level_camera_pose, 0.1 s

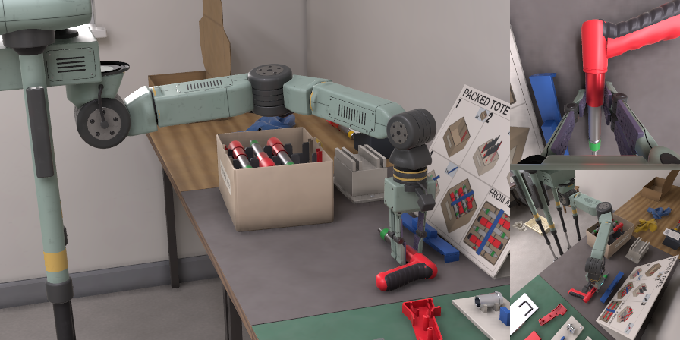R 273 676 1501, 0 100 0, -97 0 -26, 27. Base. Camera 695, -1 32 95, 100 4 0
R568669625500600500403500474027 B500500500

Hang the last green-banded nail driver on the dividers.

R568667625500600500403500474000
